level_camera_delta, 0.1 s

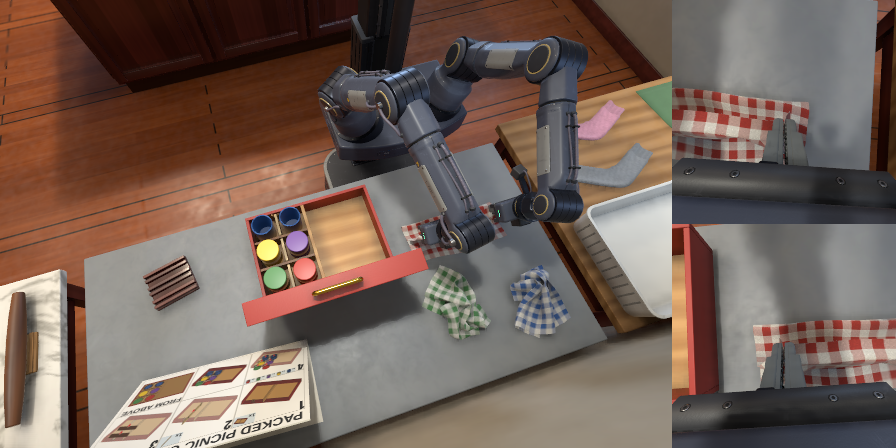R 235 847 335, -13 90 42, 95 -1 30, 2. L 420 846 390, -13 91 40, 95 0 30, 2. Base. Camera 1730, -2 93 38, 100 2 0

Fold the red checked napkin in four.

R504514488506500502498 L504514487506500502498 B500500500
